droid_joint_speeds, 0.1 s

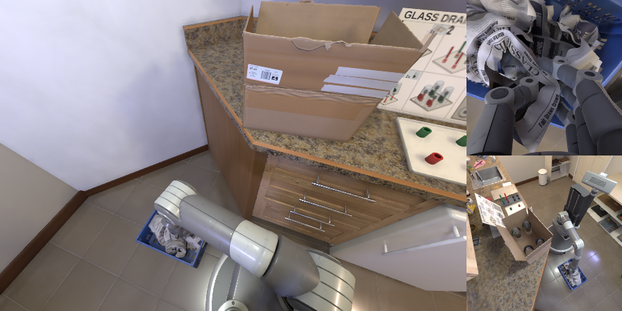R joints -77 85 1 79 -8 14 150, 178 544 229, 2 7 -100, 30 -95 -6, 0, tips 0 -8 175, 30 -2 174, 0 14 181, -30 -1 175. Torso joints 491. Base. Camera 11 178 1351, 57 17 -81, 29 -96 0

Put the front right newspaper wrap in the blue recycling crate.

[-0.01, 0.09, -0.01, -0.07, 0.03, -0.03, 0.00, 1.00, 0.000, 0.000, 0.000, 0.000, 0.000, 0.000, 0.000, 0.000, 0.000, 0.000, 0.000, 0.000, 0.001, 0.000, 0.000, 0.00]
